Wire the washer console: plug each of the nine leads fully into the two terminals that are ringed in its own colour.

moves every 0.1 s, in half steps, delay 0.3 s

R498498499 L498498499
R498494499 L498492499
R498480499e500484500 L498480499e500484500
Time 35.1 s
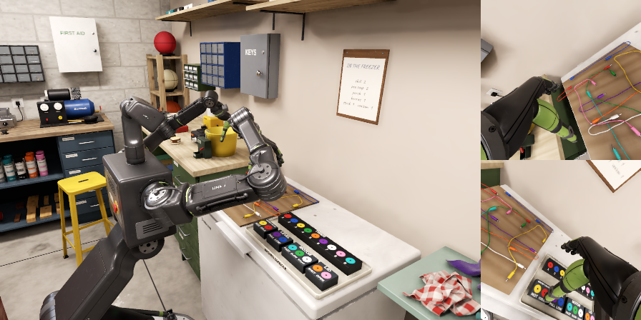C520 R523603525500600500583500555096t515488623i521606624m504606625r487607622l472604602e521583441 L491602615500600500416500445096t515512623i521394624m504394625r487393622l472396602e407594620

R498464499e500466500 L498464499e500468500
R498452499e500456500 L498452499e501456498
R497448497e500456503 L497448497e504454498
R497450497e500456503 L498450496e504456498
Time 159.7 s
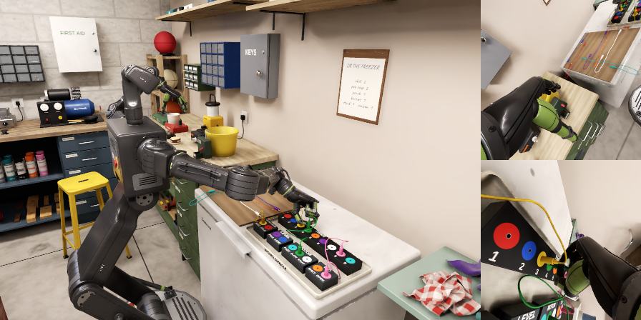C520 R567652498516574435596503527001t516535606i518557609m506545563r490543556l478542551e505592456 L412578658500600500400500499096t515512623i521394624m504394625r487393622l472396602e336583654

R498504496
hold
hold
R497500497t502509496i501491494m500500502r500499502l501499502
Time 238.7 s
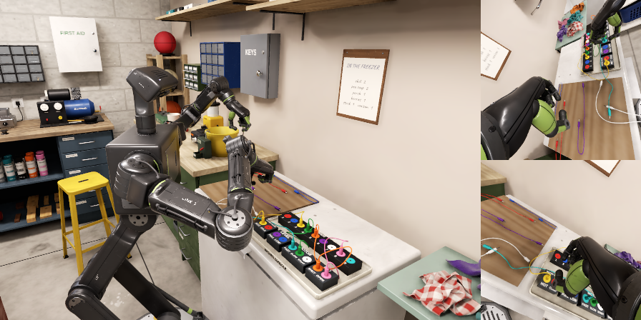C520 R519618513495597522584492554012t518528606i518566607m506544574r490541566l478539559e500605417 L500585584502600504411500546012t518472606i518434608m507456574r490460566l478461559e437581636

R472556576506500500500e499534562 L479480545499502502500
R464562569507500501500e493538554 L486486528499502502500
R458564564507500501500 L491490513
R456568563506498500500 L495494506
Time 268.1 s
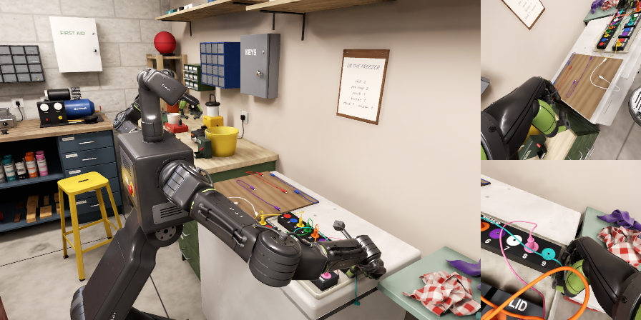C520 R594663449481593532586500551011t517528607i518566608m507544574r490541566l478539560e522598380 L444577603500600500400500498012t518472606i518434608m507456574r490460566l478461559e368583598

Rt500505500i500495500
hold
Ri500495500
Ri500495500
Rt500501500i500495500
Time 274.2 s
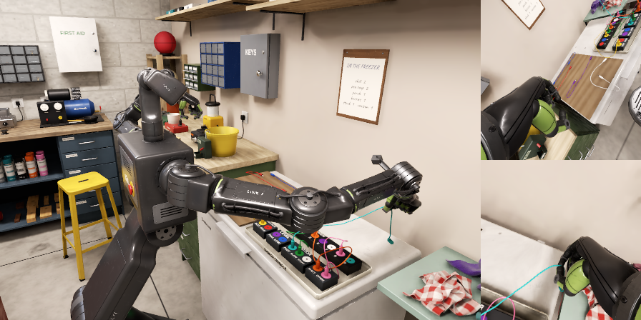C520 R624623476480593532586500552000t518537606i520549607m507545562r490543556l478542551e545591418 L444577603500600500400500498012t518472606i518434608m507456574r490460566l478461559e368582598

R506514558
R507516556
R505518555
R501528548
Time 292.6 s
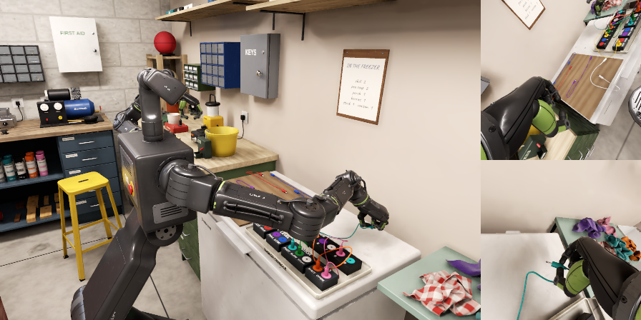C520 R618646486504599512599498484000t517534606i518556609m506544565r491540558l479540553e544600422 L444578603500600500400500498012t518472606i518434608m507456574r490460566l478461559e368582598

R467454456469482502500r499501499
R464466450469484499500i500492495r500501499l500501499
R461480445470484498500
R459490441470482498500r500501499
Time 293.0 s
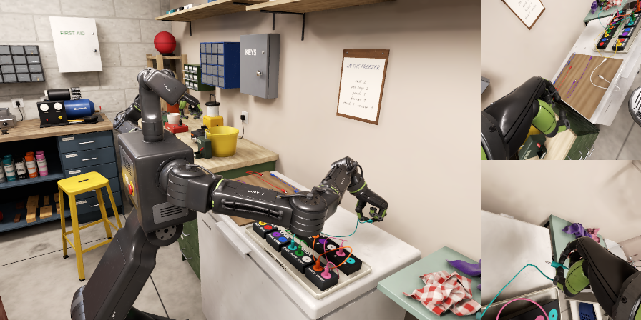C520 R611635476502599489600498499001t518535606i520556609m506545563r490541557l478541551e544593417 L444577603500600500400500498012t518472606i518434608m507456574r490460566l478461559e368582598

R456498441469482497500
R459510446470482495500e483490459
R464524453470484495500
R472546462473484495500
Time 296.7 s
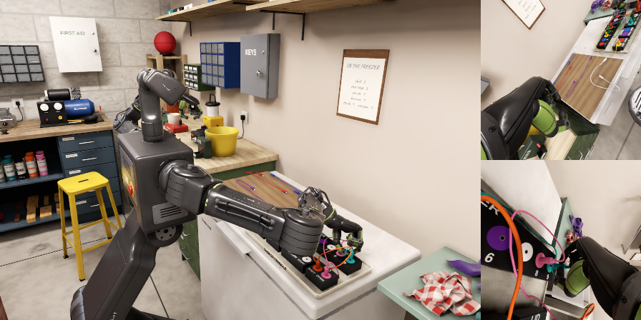C520 R592652456519582446596496528001t517534606i519556609m506545563r490543556l478542551e538597402 L444577603500600500400500498012t518472606i518434608m507456574r490460566l478461559e368583598

R498510499
R498510499
R498510499
Rt502514493
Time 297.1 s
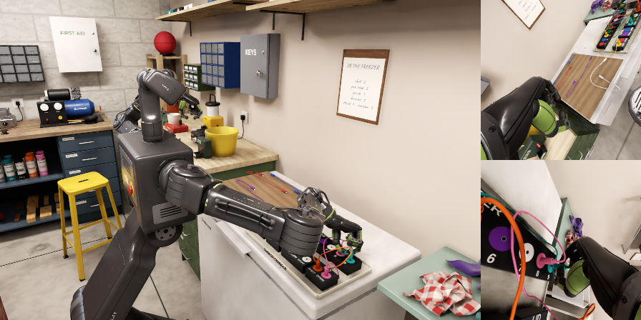C520 R592653456519582446596496528001t517535606i518556609m506545563r490543556l478542551e538597403 L444577603500600500400500498012t518472606i518434608m507456574r490460566l478461559e368583598

hold
hold
R500502497t503512494i503488492m500500501r500500501l500500501
R500498497502500501500t502506497i501495496m500499505r500500503l501499503
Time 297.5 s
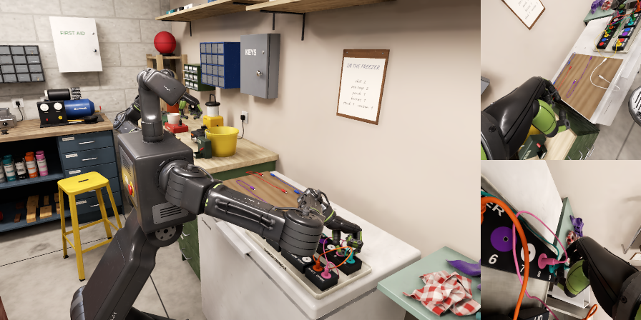C520 R592654456519582446596496528001t516535606i518556609m506545563r490543556l478542551e538598403 L444577603500600500400500498012t518472606i518434608m507456574r490460566l478461559e369583598

R501490493512496508500t501500499i500503498m500499509r500496506l501498507
R502484491524494512500t501497500i500505499m500499507r500496506l500498505
R502476489529494512500i499505499m500500505r500498506e477476453
R503476487526494512500t500497501m500500504l500500502
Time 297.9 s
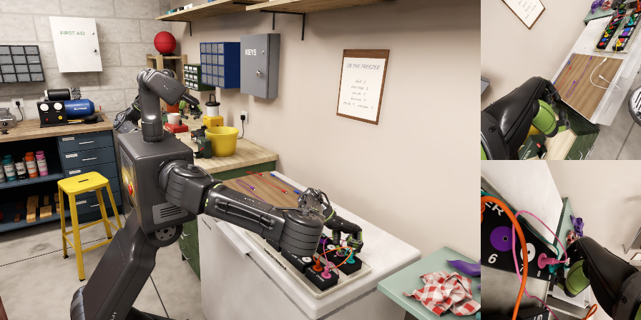C520 R592654456518583447596497528000t517535606i518557609m506544565r490543558l478541553e538598402 L444578603500600500400500498012t518472606i518434608m507456574r490460566l478461559e368583598

R502482491518496507500i500501500r500501503
Rm500500503l501500502
R498498499502500501500
hold
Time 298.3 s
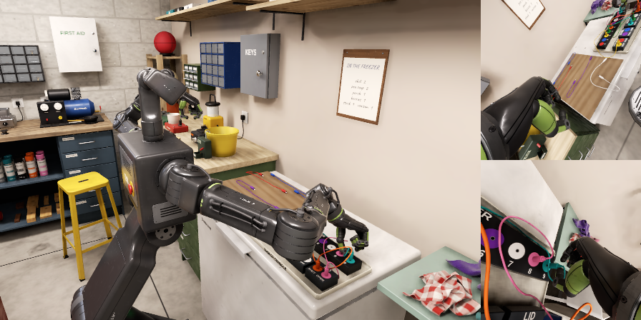C520 R593650455512593465595500532006t518532606i518562608m507543573r490540565l478539558e534593394 L444577603500600500400500498012t518472606i518434608m507456574r490460566l478461559e368582598

Rt500501500
Rt500505500i500495500
R497498500
R497498503i501495500
R497500503i501495500
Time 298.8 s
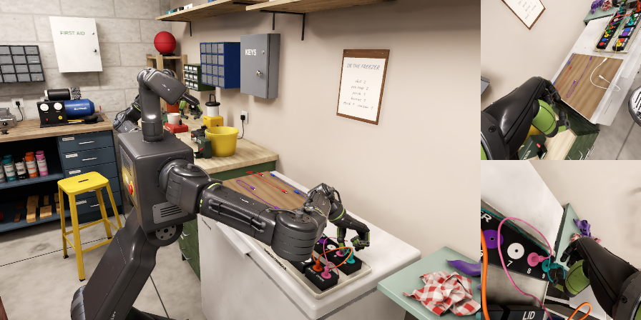C520 R593649455511593466595500533006t518532606i518562608m507543575r490540566l479539559e533593393 L444578603500600500400500498012t518472606i518434608m507456574r490460566l478461559e368582598

Rt500501500i501495500
R498500499t500501500i500495500
R500502497t500503500i499500500
R500512497t500502498i500496498m500500499
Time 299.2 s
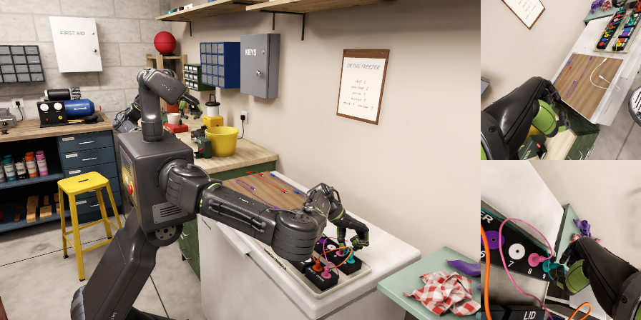C520 R592649455511593466595500533000t518537607i519556608m507543575r490540566l479539559e533593393 L444577603500600500400500498012t518472606i518434608m507456574r490460566l478461559e368582598

R498520499t501509495i502490494m500500497r500500497l500500498
R497528497t502514491i503485491
R497534495t503516491i503485491m500500497r500500497l501500497
R498538493m500500497r500500497
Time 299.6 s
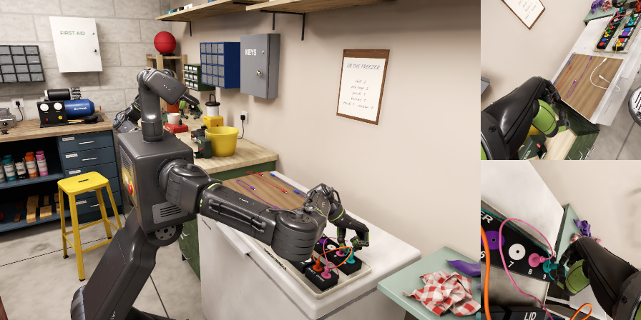C520 R593650455512593466595500533000t517537607i519554608m507543575r490540566l479539559e533594393 L444577603500600500400500498012t518472606i518434608m507456574r490460566l478461559e368582598

R499540492m500500497r500500497l501501498
R501538490m500500497r500500497l500500498
R501540490
R499542492499500507500m500500497r500500497l500500498
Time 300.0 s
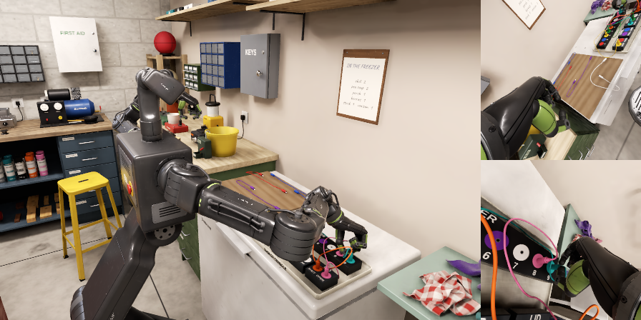C520 R592652456513593467594499533000t516536605i519554607m507543571r490540563l479539556e534595394 L443578603501600500400501498012t518472606i518434608m507456574r490460566l478461559e368582598

R499544492
Rm500500497r500501498l500501498
R498544490498500506500
Rm500501498r499501499l500501499
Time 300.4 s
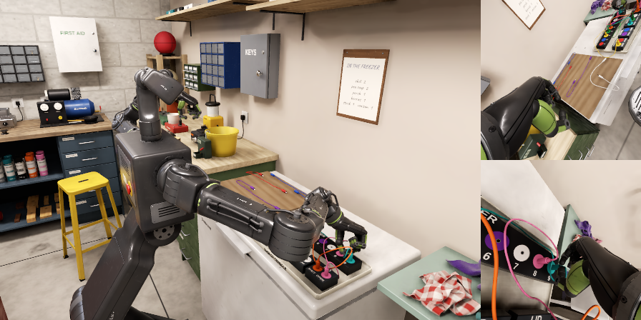C520 R592652456513594468594499533000t516535605i519554606m507543567r490540559l479540554e534595394 L443577603501600500400501498012t518472606i518434608m507456574r490460566l478461559e368582598

hold
R499540492t504516493m500501499l500501499
R499520492t503511496i502491496m500500502r500500501l500500501
R499498492t502501500i500502500m500500506r500500502l500500503
R498486493t501493503i498511501r500499506l501498507
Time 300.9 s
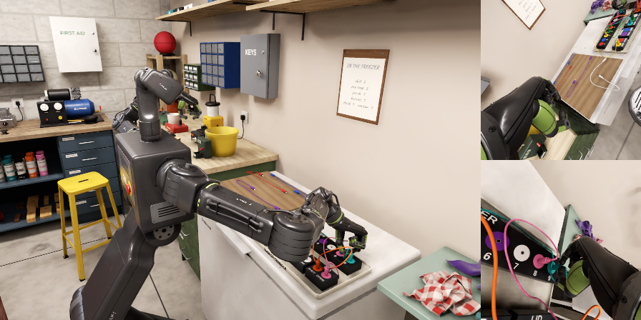C520 R592653456512594468594499533000t516536604i519554606m507544564r490541557l478541552e533595394 L443577603501600500400501498012t518472606i518434608m507456574r490460566l478461559e369582598

R497476497t500492501i495513501m499500506l500499504
R494470510t499491501m499500505
R489466525t500494500i499503501m500499504r500500502l500500502
R490452533m500500502r500500502
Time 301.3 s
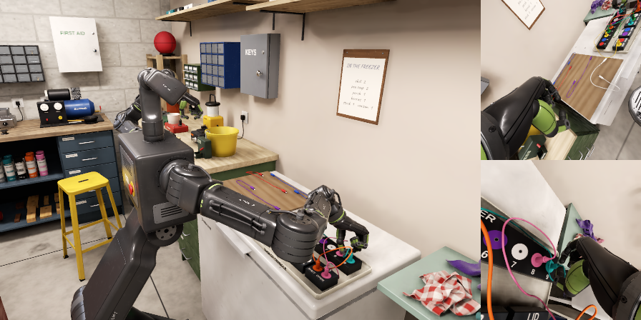C520 R593651455510594467594502533004t518533606i519560607m507544569r490540561l479540556e533594393 L445577603500600500400500498012t518472606i518434608m507456574r490460566l478461559e368582598

R490442536t500499500i500499500m500500501r500500502
R491440529t500502500r500500502
R493444520t500503500l501499501
R495456512
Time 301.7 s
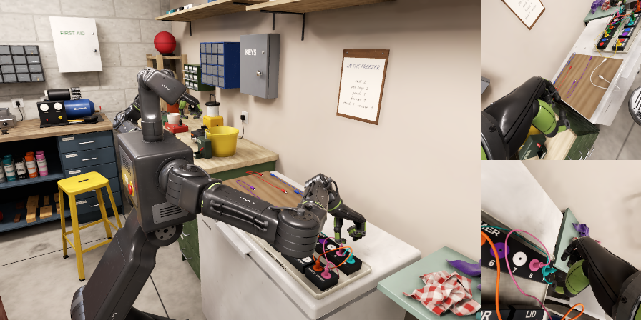C520 R591642461510594467594501533015t518525607i517566608m506544574r490540565l478540559e535593396 L444577603500600500400500498012t518472606i518434608m507456574r490460566l478461559e368582598

R496470507
hold
R498496499
hold
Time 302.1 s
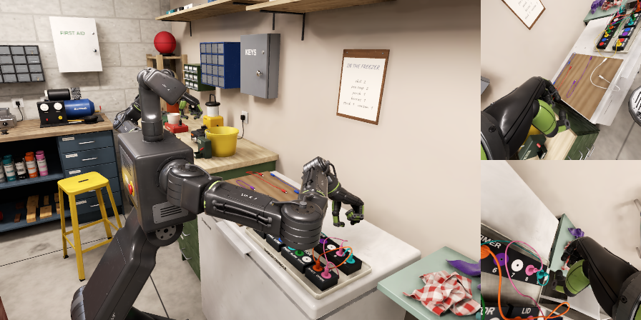C520 R589632466510594467594501533012t518528607i517566608m506544574r490540566l479539560e538590399 L444577603500600500400500498012t518472606i518434608m507456574r490460566l478461559e368582598

hold
R485480487504494501500e488486477 L514518499497496500500
R471462475506486502500 L533540502493492499500
R456444462509480505500 L547560504490488499500
R447432454513476506500 L559574506489484498500
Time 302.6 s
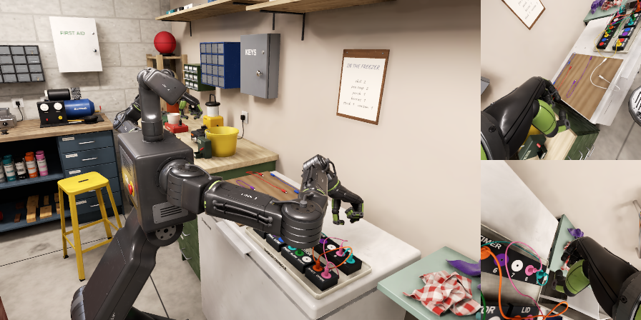C520 R589631466510594467594502534012t518528607i517566608m506544574r490540566l479539560e538590400 L445578603500600499400500498012t518472606i518434608m507456574r490460566l478461559e368582598

R444428452513472506500 L564582508489482498500
R443428453512472508500 L566582507487484497500
R443426453511472509500 L567582508487484497500
R443426453511472509500 L567584508488482495500
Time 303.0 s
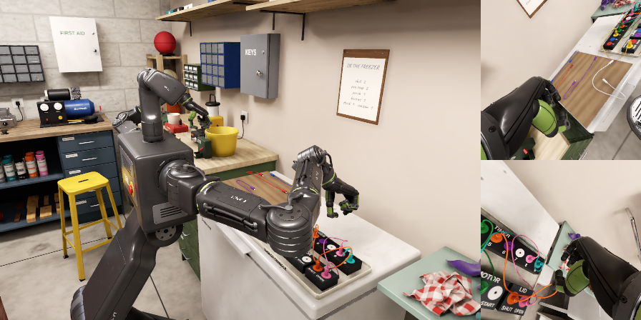C520 R579618458512596476588501548012t518528607i517566608m506544574r490540566l479539560e530586387 L456592605501600491401500488012t518472606i518434608m507456574r490460566l478461559e368583597

R444426452511472509500 L567584508488482495500
R444426452512472510500 L567584508488482495500
R446426453511472512500 L566584509488482495500
R447428454509472511500 L566582509488482495500
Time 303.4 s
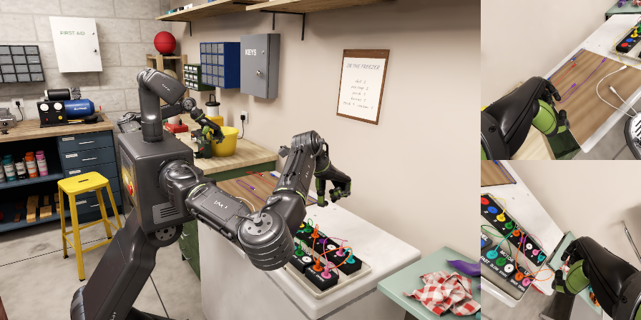C520 R567603448510599486575501566012t518528607i517566608m506544574r490540566l479539560e517583375 L471611606505598481403500475012t518472606i518434608m507456574r490460566l478461559e372584600

R450432457509474511500 L566582509490484494500
R456440462506478511500 L566584509488484492500e552520519
R465454470505482510500 L566584509488482492500
R474466478505486507500 L569582509490482494500
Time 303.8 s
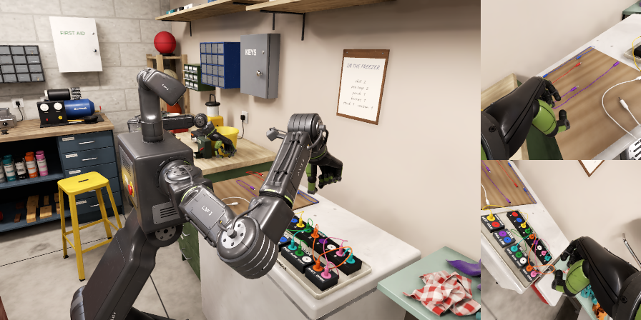C520 R555587438506600496560500580012t518528607i517566608m506544574r490540566l479539560e508583369 L486629608510596473407500463012t518472606i518434608m507456574r490460566l478461559e381587604

R483478486502492504500 L569582509491484495500
R491486492500496503500 L569578509492486493500
L560566507495490496500
L549550505
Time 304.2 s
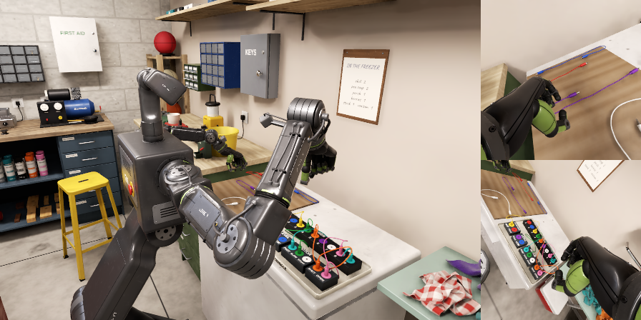C520 R548578432501600500550499587012t518528607i517566608m506544574r490540566l479539560e506583368 L501647609518592466412499452012t518472606i518434608m507456574r490460566l478461559e393593608

R497498500 L533530505500498497500
L519516503
L507506501
hold
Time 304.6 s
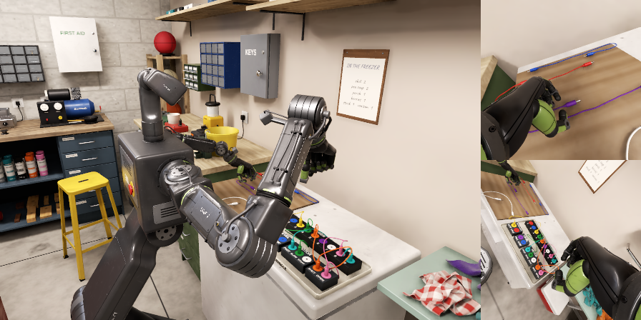C520 R547577432500600500549500587012t518528607i517566608m506544574r490540566l479539560e507583368 L513661610521591464415499448012t518472606i518434608m507456574r490460566l478461559e406601609

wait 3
L499498502
R497498500 L497498503
hold
hold
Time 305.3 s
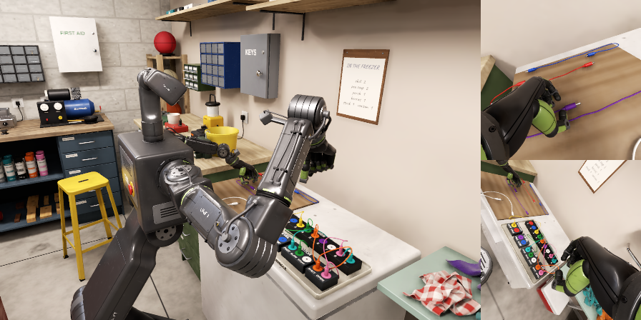C520 R547577432500600500549500587012t518528607i517566608m506544574r490540566l479539560e507583368 L515662611523591464415500447012t518472606i518434608m507456574r490460566l478461559e409602608

hold
L501504496500502500500
L505510491500504500500
L506518487500504500500
L505520488500504500500
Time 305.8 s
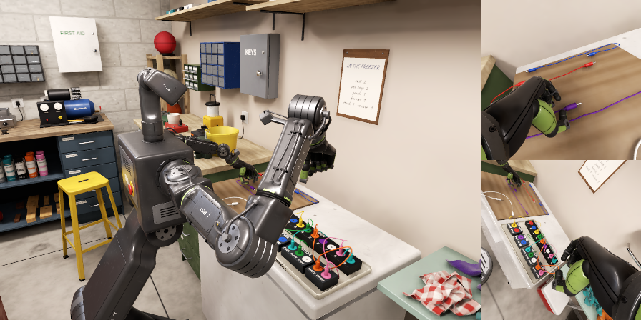C520 R547577432500600500549500587012t518528607i517566608m506544574r490540566l479539560e507583368 L515662611523591464415500447012t518472606i518434608m507456574r490460566l478461559e409602608

L504520493
L501516496500502500500
L498512499
L497510500
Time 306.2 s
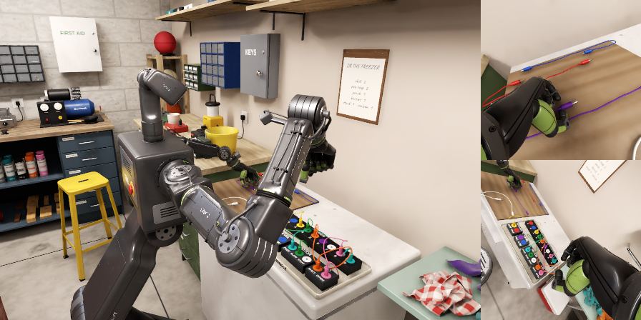C520 R547577432500600500549500587012t518528607i517566608m506544574r490540566l479539560e507583368 L517666609521591463413500450012t518472606i518434608m507456574r490460566l478461559e411604608

hold
hold
L497510500t499500501
hold
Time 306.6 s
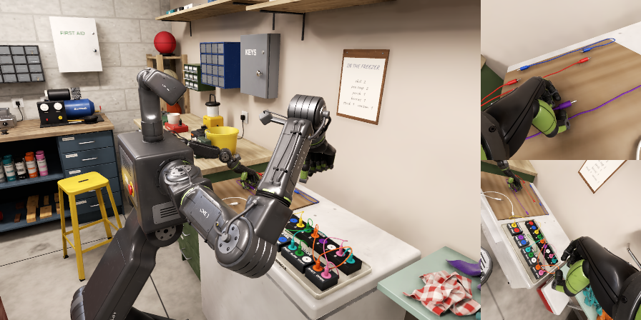C520 R547577432500600500549500587012t518528607i517566608m506544574r490540566l479539560e507583368 L517668608521591463413501451012t518472606i518434607m507456574r490460566l478461559e412605608

hold
L496510499i499500501
hold
hold
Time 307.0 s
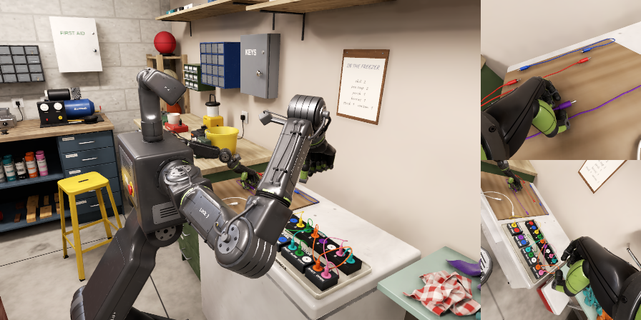C520 R547577432500600500549500587012t518528607i517566608m506544574r490540566l479539560e507583368 L517668608521591463413501451011t518472606i518434607m507456574r490460566l478461559e412605608

L494502498t499496501i500504501
L493496496t500495500i501505500
L494496498i501505500
Li501505500
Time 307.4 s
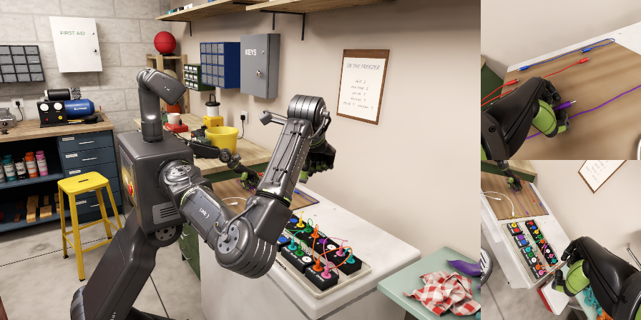C520 R547577432500600500549500587012t518528607i517566608m506544574r490540566l479539560e507583368 L517668608521591463413501451011t518472606i517434608m507456574r490460566l478461559e412605608

L498496499i500505500
Lt500499500i500505500
Lt500497500i501505500
Lt500500499i500502498
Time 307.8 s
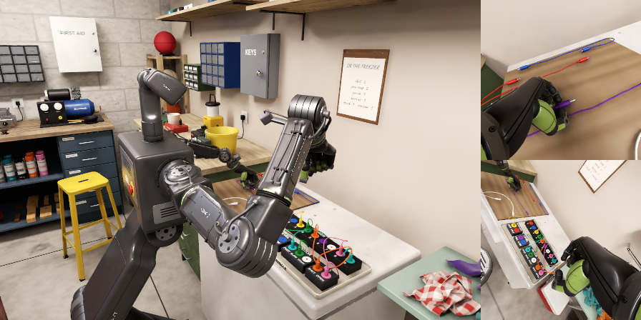C520 R547577432500600500549500587012t518528607i517566608m506544574r490540566l479539560e507583368 L517668608521591463413500451004t518467606i518440608m507456574r490460566l478461559e411605608

Lt501497498i501504497m500500498r500499498l501500498
Lt501494496i501506495m500500497r500500497
Lt501493497i501506497m500500497l501500497
Lt500493497i501507497m500500497r500500497
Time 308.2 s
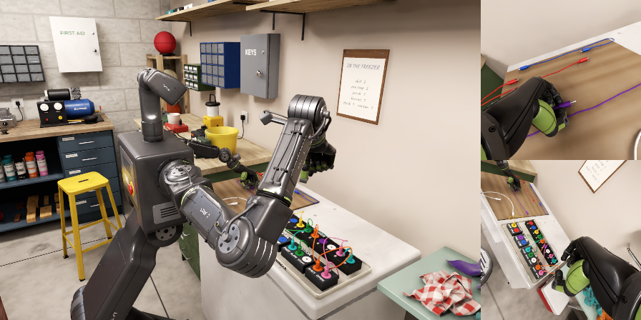C520 R547577432500600500549500587012t518528607i517566608m506544574r490540566l479539560e507583368 L517668608521591463413500451002t517467607i519444609m507456574r490460566l478461559e411605608

L497488500m500500497r500500497l500500498
L497468500t500493497m500500497r500500497l500500498
L498444499504500501500i502508496m500500497r500500497l500500498
L500424497510502506500e499464507
